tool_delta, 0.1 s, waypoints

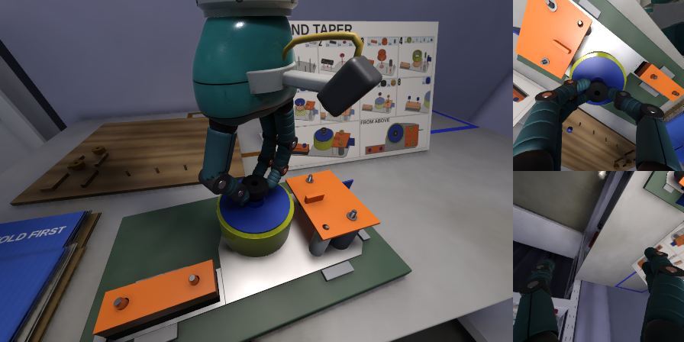R 331 -20 6, 26 94 22, -66 0 75, 126, tips 0 -75 146, 12 74 147, -12 74 147. L -3 141 147, 2 100 2, -67 2 -74, 23, tips 0 21 145, 12 -19 147, -12 -20 147. Base. Head 28 40. Camera 255, 0 64 77, 100 0 0

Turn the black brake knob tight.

R501501500500500499500 L497501500500501601486t500481492i500514495m500515495 B501500500 E500500
